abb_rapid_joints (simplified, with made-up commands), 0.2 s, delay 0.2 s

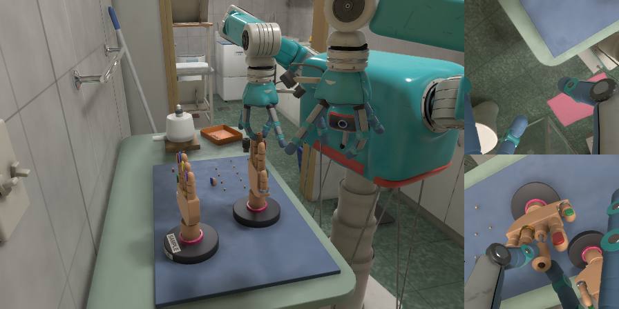R joints 119 23 -84 80 118 -84 71, 408 50 244, 1 1 -100, 99 15 1, 12, tips 0 -12 123, 84 0 118, 0 13 123, -75 0 122. L joints 109 81 -77 108 -62 100 -35, 398 302 309, 0 0 -100, 2 -100 0, 47, tips 0 30 123, 95 0 110, 0 -30 123, -95 0 110. Torso joints 390. Base. Camera 767 699 526, -37 -83 -41, -91 41 -1
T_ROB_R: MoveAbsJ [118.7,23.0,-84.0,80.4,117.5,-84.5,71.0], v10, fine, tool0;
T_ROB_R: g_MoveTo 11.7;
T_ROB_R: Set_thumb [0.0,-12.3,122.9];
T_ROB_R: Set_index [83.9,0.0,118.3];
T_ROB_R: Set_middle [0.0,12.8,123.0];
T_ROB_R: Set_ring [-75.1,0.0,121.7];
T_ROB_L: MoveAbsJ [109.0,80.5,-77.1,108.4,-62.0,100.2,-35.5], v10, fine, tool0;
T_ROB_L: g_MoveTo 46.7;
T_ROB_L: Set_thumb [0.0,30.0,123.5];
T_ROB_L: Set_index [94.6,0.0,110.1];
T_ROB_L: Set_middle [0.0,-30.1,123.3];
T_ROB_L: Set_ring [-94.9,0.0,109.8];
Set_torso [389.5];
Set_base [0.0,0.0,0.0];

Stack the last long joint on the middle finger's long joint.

T_ROB_R: MoveAbsJ [116.4,22.4,-85.1,82.4,115.3,-81.9,72.4], v80, fine, tool0;
T_ROB_R: g_MoveTo 0.4;
T_ROB_R: Set_thumb [0.0,-11.8,122.4];
T_ROB_R: Set_index [84.8,0.0,117.9];
T_ROB_R: Set_middle [0.0,11.8,122.5];
T_ROB_R: Set_ring [-75.2,0.0,121.7];
T_ROB_L: g_MoveTo 46.8;
T_ROB_L: Set_thumb [0.0,30.1,123.5];
T_ROB_L: Set_index [96.4,0.0,108.2];
T_ROB_L: Set_middle [0.0,-30.2,123.2];
T_ROB_L: Set_ring [-96.1,0.0,109.0];
Set_base [-0.2,0.0,0.0];
